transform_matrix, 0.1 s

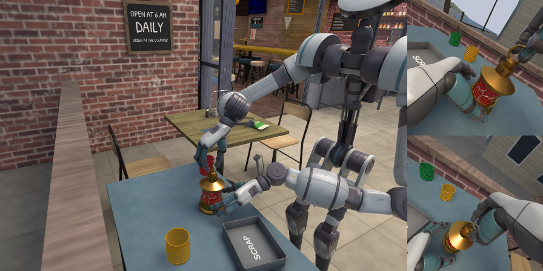R 673 -121 205, 0 1 -100, 99 -13 0, 28, tips 21 34 153, 33 82 154, 9 82 154. L 648 -80 51, 49 -67 -55, -81 -59 1, 112, tips 22 8 153, 34 -124 155, 9 -124 154. Camera 1137 555 694, -49 -77 -41, -85 53 2
right matrix: 0.133 0.991 0.001 0.673 0.991 -0.133 0.013 -0.121 0.013 -0.001 -1.000 0.205; gripper: 0.028; thumb: 0.021 0.034 0.153; index: 0.033 0.082 0.154; middle: 0.009 0.082 0.154
left matrix: 0.332 -0.807 0.488 0.648 -0.444 -0.590 -0.675 -0.080 0.833 0.007 -0.554 0.051; gripper: 0.112; thumb: 0.022 0.008 0.153; index: 0.034 -0.124 0.155; middle: 0.009 -0.124 0.154

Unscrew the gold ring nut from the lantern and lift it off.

right matrix: 0.134 0.991 0.003 0.673 0.991 -0.134 0.013 -0.121 0.014 0.001 -1.000 0.202; thumb: 0.022 0.034 0.153; index: 0.033 0.083 0.154; middle: 0.009 0.083 0.154
left matrix: 0.332 -0.806 0.490 0.661 -0.444 -0.592 -0.673 -0.098 0.832 0.006 -0.554 0.036; gripper: 0.111; thumb: 0.021 0.008 0.153; index: 0.034 -0.123 0.155; middle: 0.009 -0.125 0.154
